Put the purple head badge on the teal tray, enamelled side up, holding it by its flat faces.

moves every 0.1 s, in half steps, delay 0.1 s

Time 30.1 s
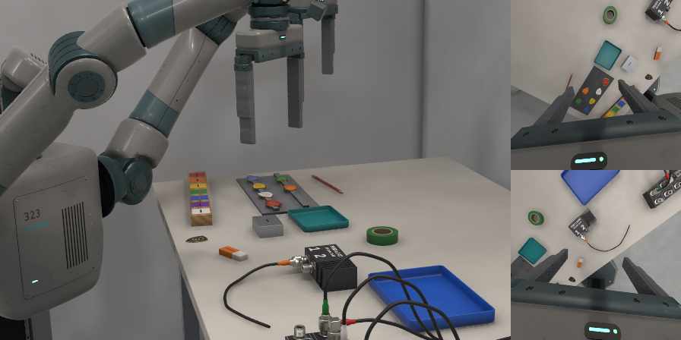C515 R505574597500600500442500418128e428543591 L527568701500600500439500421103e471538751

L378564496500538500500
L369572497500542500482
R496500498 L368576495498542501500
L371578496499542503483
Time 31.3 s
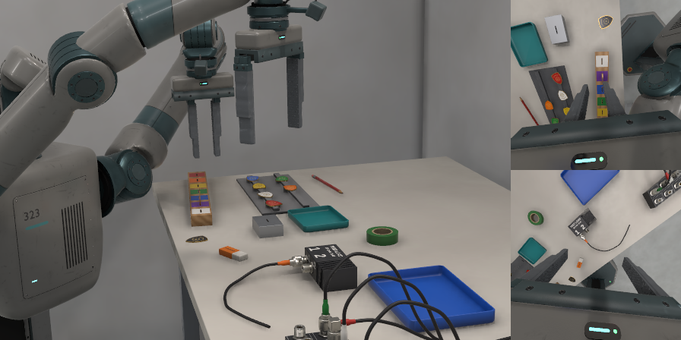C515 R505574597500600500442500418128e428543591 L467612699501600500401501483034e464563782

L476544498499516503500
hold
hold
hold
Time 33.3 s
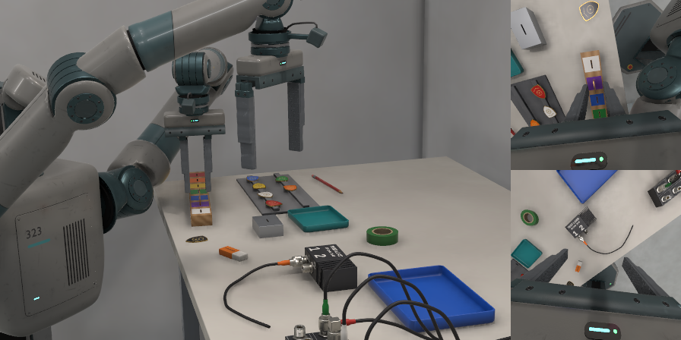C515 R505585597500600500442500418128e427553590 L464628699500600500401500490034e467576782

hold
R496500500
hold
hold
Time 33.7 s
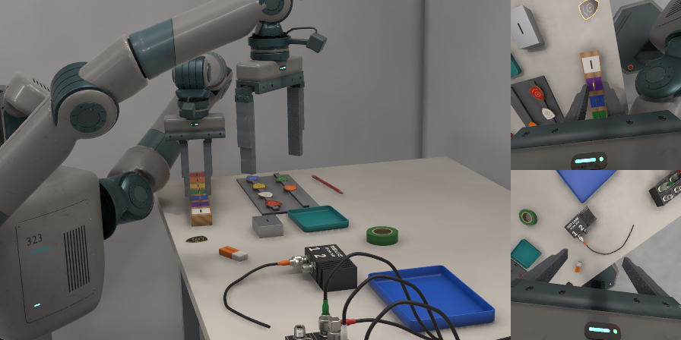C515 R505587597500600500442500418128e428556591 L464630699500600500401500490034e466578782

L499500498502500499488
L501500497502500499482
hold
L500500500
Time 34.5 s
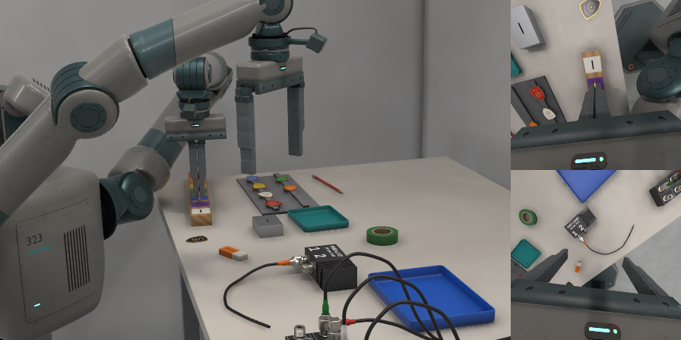C515 R505587597500600500442500418128e428556591 L464630699500600501401500490001e466578782

hold
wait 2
R497494499 L496494500
R497482499e505490501 L496482500e504492502
R496466500e503470501 L497466499e505474501
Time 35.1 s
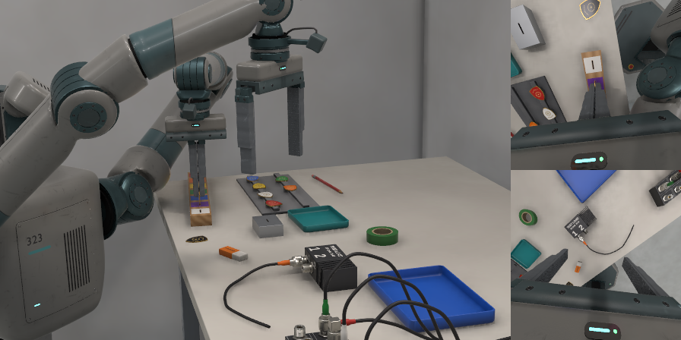C515 R505586597500600500442500418128e428556591 L464630699500600501401500490001e466577782

R496448500e504456502 L497448499e503456501
R495436499e513458511 L497436499e500446500
R497436499e513460511 L497436499e498446501
R497440499e512458509 L497438499e500448500
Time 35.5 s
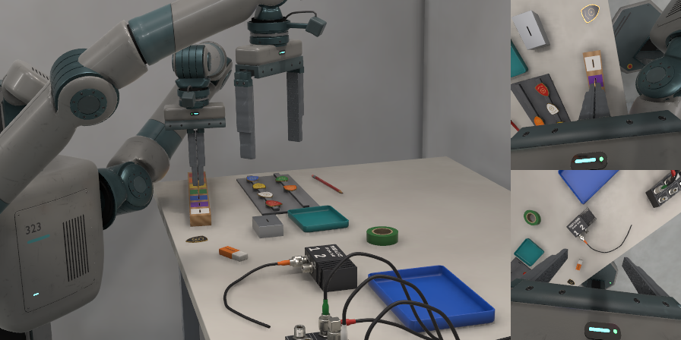C515 R505579597500600500442500418128e428549591 L464622699500600500401500490001e466571782

R496446500e507454505 L497444499e503450501
R496448500e505454504 L497446499e503452501
R496452500e502450499 L497450499e503454501
R496462500e492442491 L497462499e508460502
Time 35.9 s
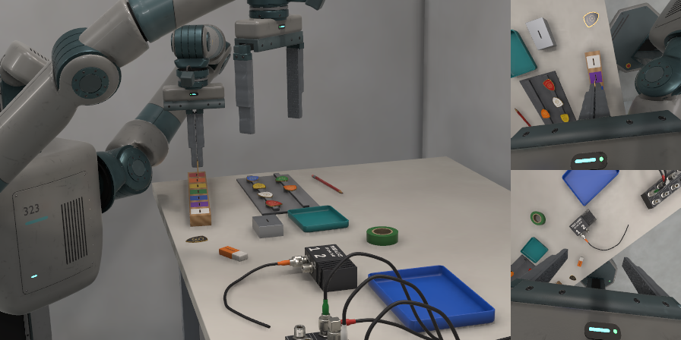C515 R505569597500600500442500418128e429541592 L464612699500600500401500490001e466561782

hold
hold
hold
hold
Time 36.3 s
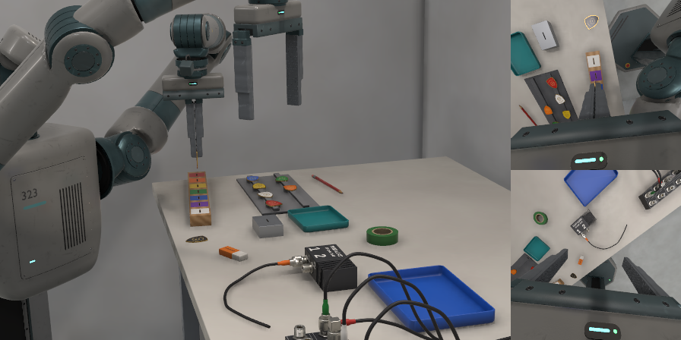C515 R504564597500600500442500418128e428533591 L464608699500600500401500490001e467556782

L497496499
hold
L501496497498498501500
L518498492497494506500
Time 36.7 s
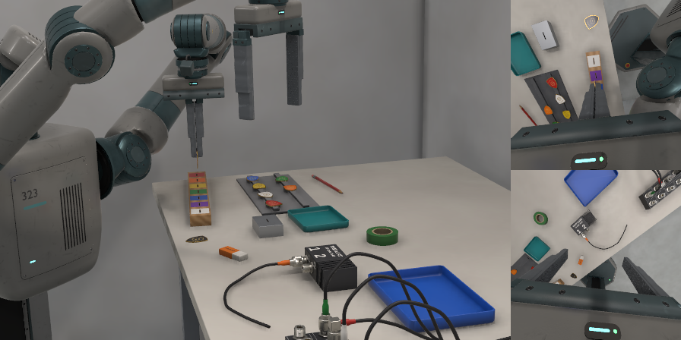C515 R505564597500600500442500418128e428533591 L464608699500600501401500490001e467555782

R497498499 L542498485492490514500
L572502477489484525500
L596506470486478531500
L609512465486474536500
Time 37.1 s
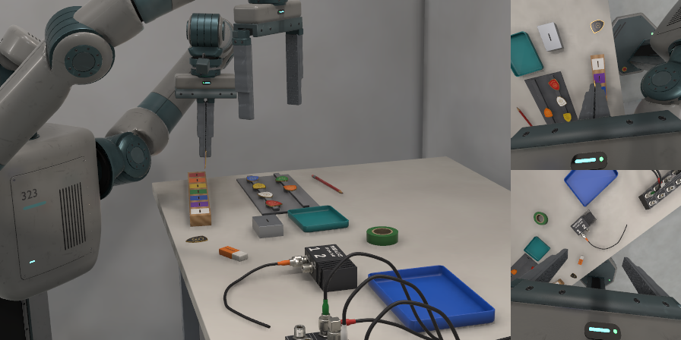C515 R505564597500600500442500418128e428533591 L470607697492600496401492485001e472560781

L613516463484472537500
L614520462484472537500
L614524462484472537500
L613530463484472537500
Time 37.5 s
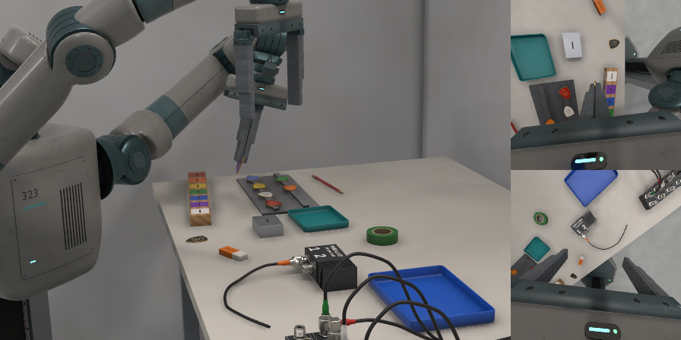C515 R505564597500600500442500418128e428533591 L490610691471594485410467472001e482566778

L612536462483472535500
L608544464483472535500
L605550466483472535500
L592554468485474534500
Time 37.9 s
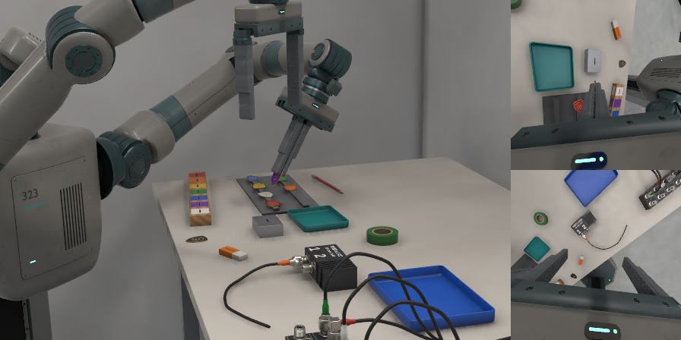C515 R505564597500600500442500418128e428533591 L510616684453583470426445462001e490569772

L576554472486476529500
L554546478490482522500
L535534485492486514500
L517520490495492507500
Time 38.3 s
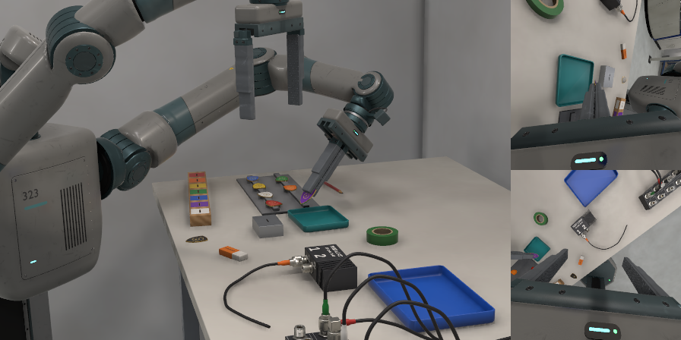C515 R505564597500600500442500418128e428533591 L524626680443570457444429458001e499572765

hold
hold
hold
hold
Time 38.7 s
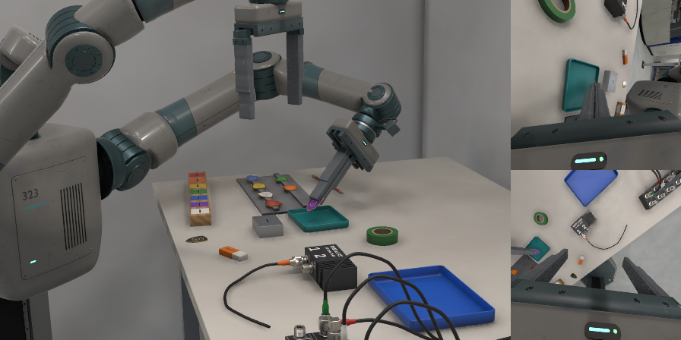C515 R505564597500600500442500418128e428533591 L527629678442567454448426458001e500574764

L497500499
L498514501
L498530501
L498534501
L500526500
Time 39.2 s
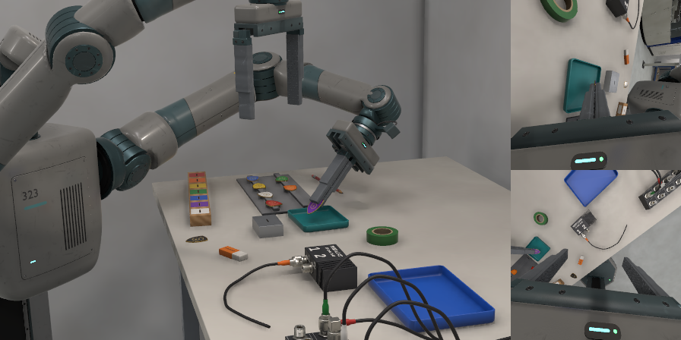C515 R505564597500600500442500418128e428533591 L527631679442567454448426458001e501574764

hold
hold
hold
L496498500
hold
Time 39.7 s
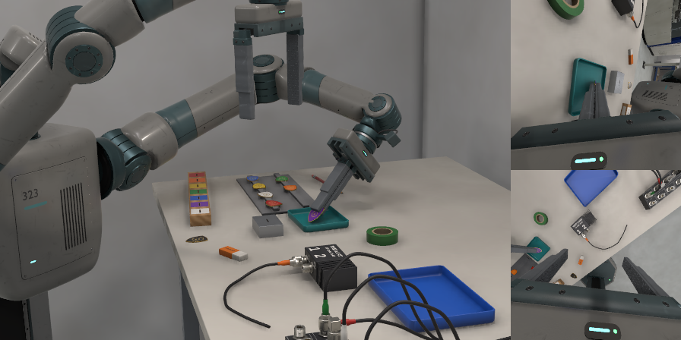C515 R505564597500600500442500418128e428533591 L527635679442567454448426458001e501576764

L497498499500500500515
hold
hold
hold
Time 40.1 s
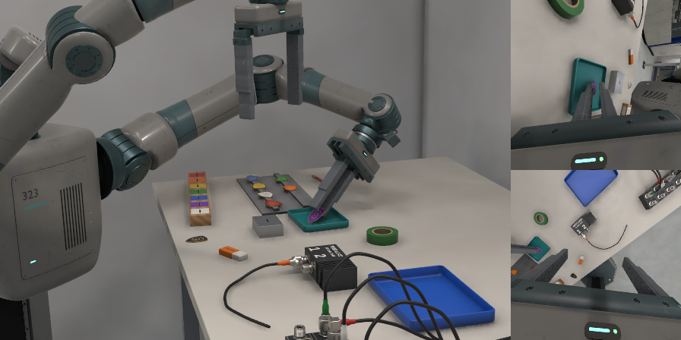C515 R505564597500600500442500418128e428533591 L527635679442567454448426458016e501576764

hold
L502498503
L507500508
L511500512
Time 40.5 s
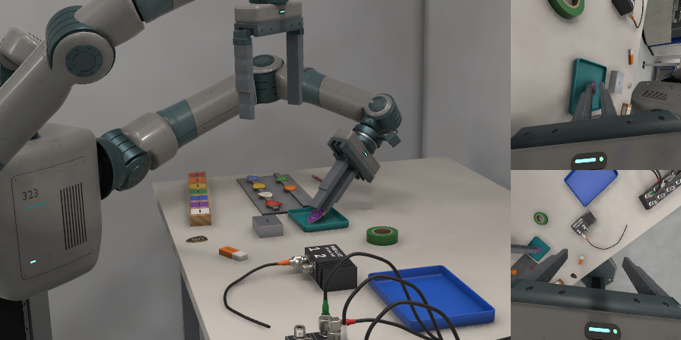C515 R505564597500600500442500418128e428533591 L527635679442567454448426458016e501576764

L512500514
L512498514
L511494512
L510478510
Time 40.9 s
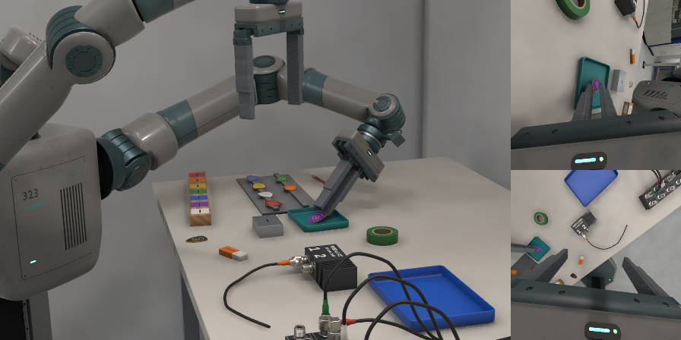C515 R505564597500600500442500418128e428533591 L530635681442567453448426458016e502576763

L510456510
L512424509
L513398511500500500514
L514382513
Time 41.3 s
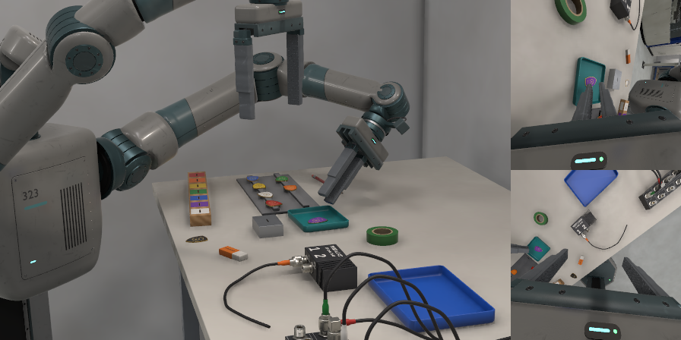C515 R505564597500600500442500418128e428533591 L533627683442567453448426458016e501574763

L512384514500502500540
L510402513500502500540
L507428508
L503458505
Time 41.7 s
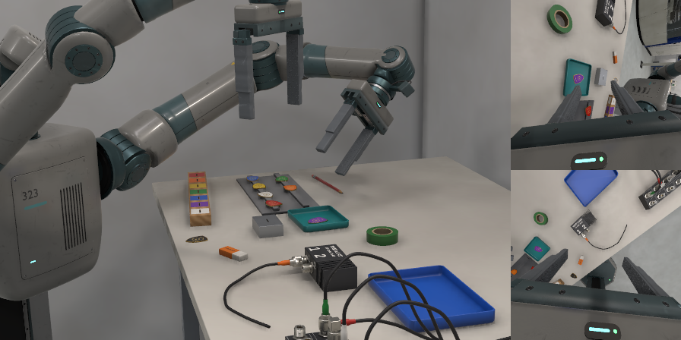C515 R505564597500600500442500418128e428533591 L535608685442567453448426458070e500567760

hold
hold
L497496499
hold
hold
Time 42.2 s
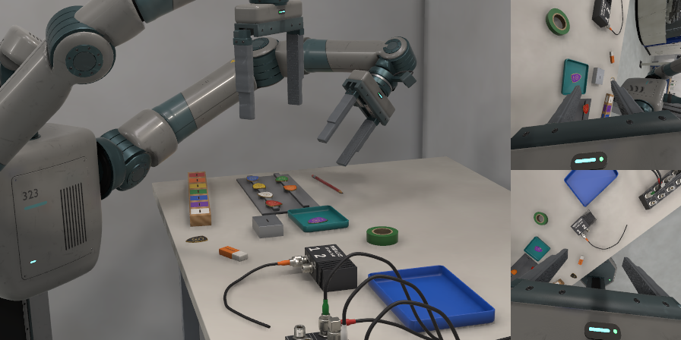C515 R505564597500600500442500418128e428533591 L536605686442567454448426458070e500565758

hold
hold
hold
hold
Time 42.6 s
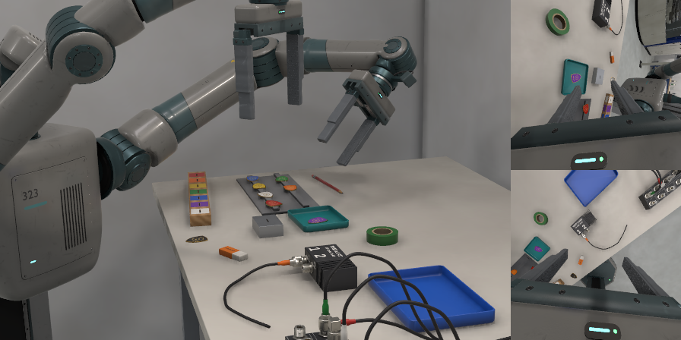C515 R505564597500600500442500418128e428533591 L536605686442567454448426458070e500565758

hold
hold
hold
